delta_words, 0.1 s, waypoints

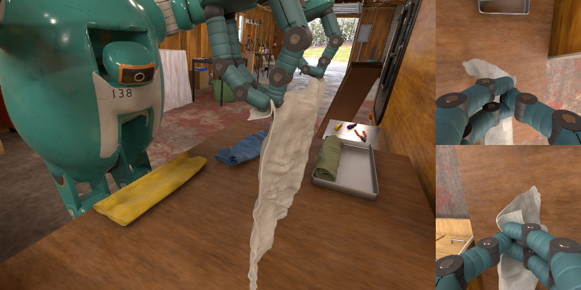R 51 47 235, 30 93 -21, -78 37 50, 0, tips 0 -6 145, 12 3 146, -12 4 146. L 182 45 441, 31 93 -20, 79 -37 -49, 0, tips 0 3 144, 12 -3 146, -12 4 143. Base. Camera 1138, 1 41 91, 100 -3 0

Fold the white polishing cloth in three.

R left 7 down 34 away 4 tipaway 0t500529480i500479487m500478487 L left 6 down 34 away 3 tipaway 0 open 1t500476483i500522487m500514491 B500500500
